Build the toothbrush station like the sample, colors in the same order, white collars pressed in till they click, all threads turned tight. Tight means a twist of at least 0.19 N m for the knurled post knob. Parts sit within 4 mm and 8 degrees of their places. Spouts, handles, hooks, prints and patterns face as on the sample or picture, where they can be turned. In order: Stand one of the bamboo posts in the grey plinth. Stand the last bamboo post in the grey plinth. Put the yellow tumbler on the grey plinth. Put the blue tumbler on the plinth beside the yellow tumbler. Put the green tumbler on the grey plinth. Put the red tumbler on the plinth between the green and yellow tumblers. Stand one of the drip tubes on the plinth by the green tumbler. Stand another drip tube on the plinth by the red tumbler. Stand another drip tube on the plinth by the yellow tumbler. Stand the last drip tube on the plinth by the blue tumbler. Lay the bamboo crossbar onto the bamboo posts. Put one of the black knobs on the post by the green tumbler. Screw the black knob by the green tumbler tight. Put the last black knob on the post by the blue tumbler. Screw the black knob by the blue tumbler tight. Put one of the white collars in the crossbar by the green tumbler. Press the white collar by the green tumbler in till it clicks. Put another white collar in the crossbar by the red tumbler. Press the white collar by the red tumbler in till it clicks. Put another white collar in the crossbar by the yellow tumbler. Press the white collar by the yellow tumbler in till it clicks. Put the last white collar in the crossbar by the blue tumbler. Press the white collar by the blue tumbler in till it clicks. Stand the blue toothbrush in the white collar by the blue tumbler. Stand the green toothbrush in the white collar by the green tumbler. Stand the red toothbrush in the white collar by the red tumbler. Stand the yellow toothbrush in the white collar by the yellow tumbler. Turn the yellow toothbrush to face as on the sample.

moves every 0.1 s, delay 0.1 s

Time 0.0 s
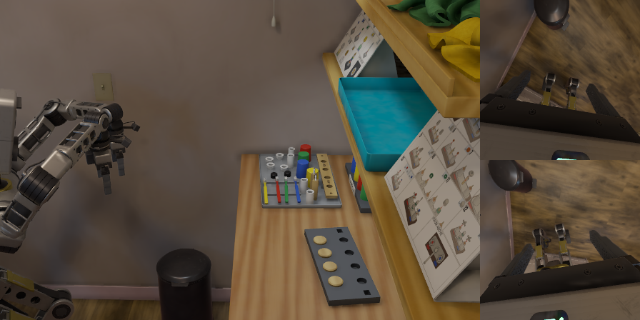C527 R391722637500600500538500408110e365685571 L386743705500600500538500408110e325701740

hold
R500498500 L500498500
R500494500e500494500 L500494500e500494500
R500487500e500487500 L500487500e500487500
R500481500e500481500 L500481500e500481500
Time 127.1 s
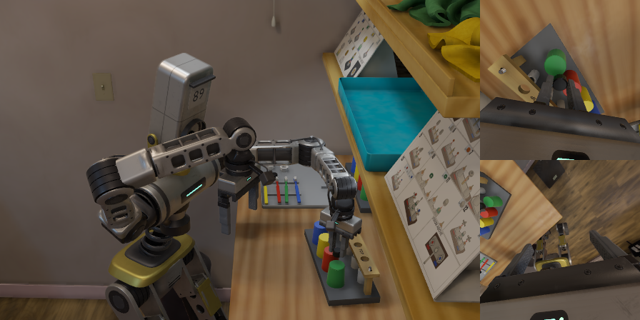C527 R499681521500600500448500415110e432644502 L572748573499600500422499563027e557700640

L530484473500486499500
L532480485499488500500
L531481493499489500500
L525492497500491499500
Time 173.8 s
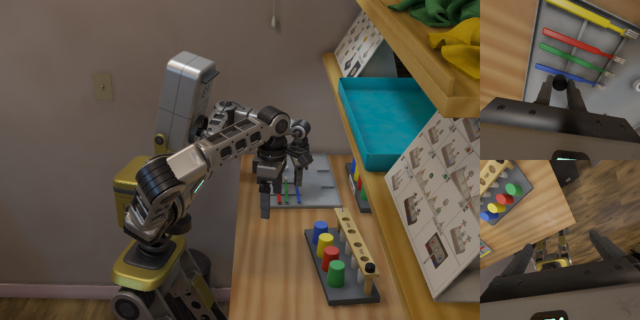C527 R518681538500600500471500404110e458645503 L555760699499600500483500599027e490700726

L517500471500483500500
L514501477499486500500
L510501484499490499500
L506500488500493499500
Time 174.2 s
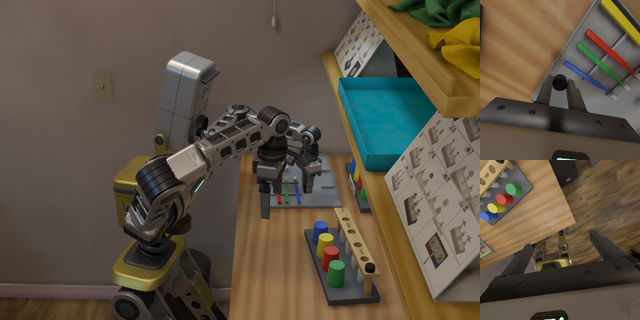C527 R518681538500600500471500404110e458645503 L562760687499600499461501592027e499702723

L506500487500493500500
L508500484500492500500e515499495
L512499479500488500500e520499492
L515496473500485500500e524500489
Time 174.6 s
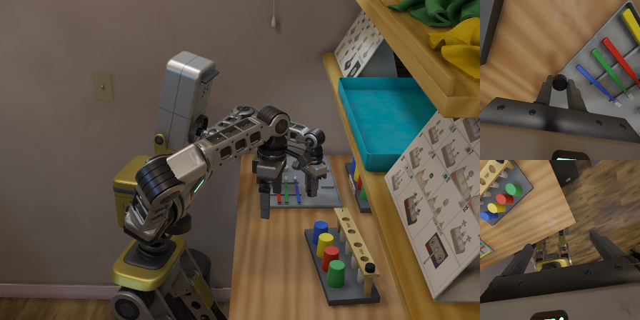C527 R518681538500600500471500404110e458644503 L564760681500600499451500587027e505702720

L517490468500482500500e528500486
L517485465500481500500e530498482
L518480463500480500500e531497480
L518478463500480500500e531496478
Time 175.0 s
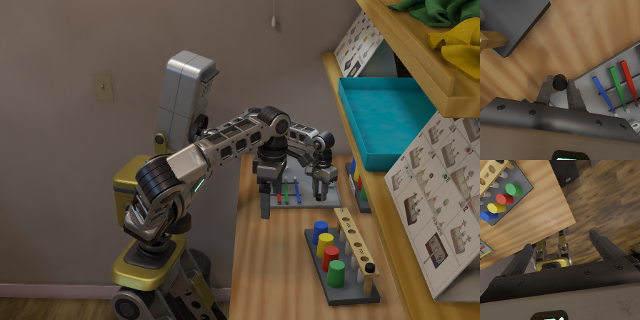C527 R518681538500600500471500404110e458644503 L571755667500600500430500571027e517701712

L518476464500480500500e528494476
L517475464500480500500e528493474
L517477464500480500500e526493473
L516482466499481500500e523492473
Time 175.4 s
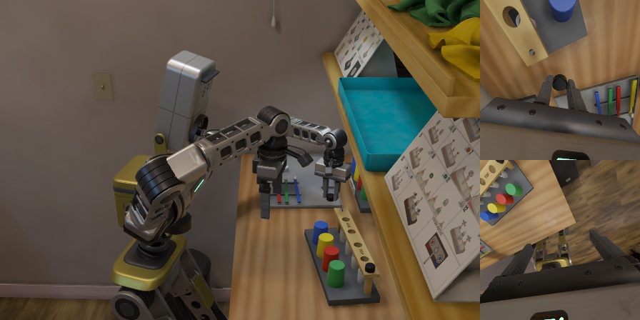C527 R518681538500600500471500404110e458644503 L578745651500600500412500547027e529698701

L514491472500484500500
L511499478500488500500
L507505486500493499500
L503507494500496499500
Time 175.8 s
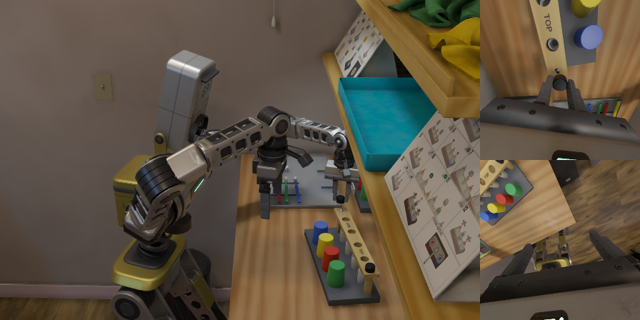C527 R518681538500600500471500404110e458644503 L583742639500600499404500527027e535697692

L501505499
hold
hold
hold
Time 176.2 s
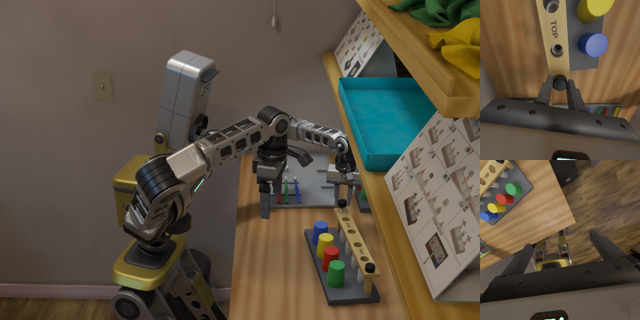C527 R518681538500600500471500404110e458644503 L583743639501600500403501525027e535698692

L499504501
L499508501499500501500
L499509501
L500508500
L500506500
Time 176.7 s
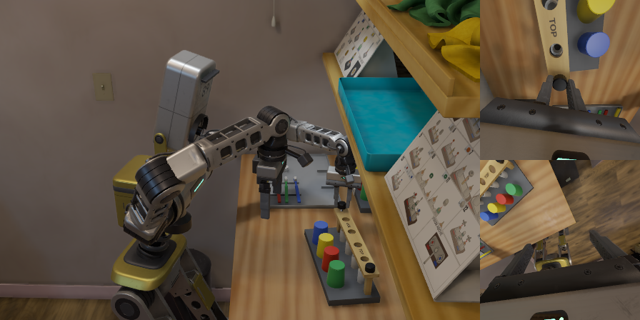C527 R518681538500600500471500404110e458644503 L583746639500600499403500525027e535699693

L500504500
hold
hold
L500502500500512500496
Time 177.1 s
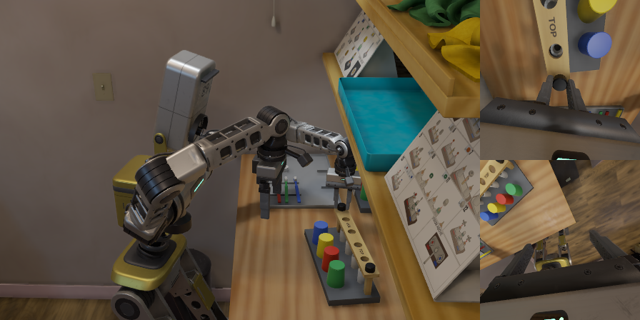C527 R518681538500600500471500404110e458644503 L583747639500600499404500527027e535699693

L500502500501526500500
L500502500501539500500
L500502501500548500500
L500502501500552500500
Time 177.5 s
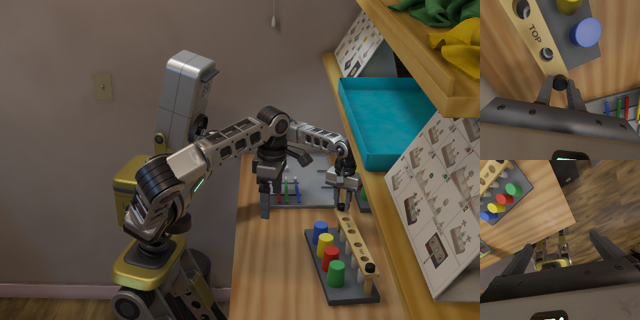C527 R518681538500600500471500404110e458644503 L583747639500600499428500570027e535699692

L500502501500553499500
L500502500500554499500
L500502500500554499500e499497500
L500502500500554500500
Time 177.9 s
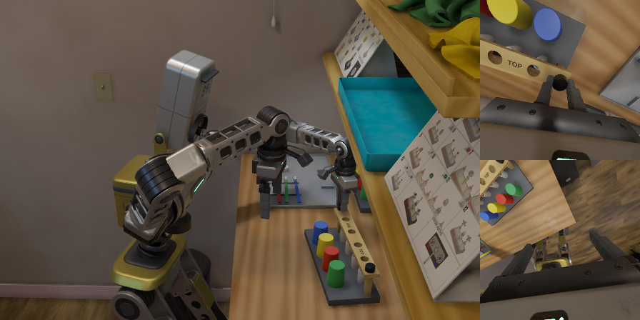C527 R518681538500600500471500404110e458644503 L583747639500600499497501600027e535699693

L500502500500554500500
L500502500500554499500
L500502500500554499500
L501502500500554500500
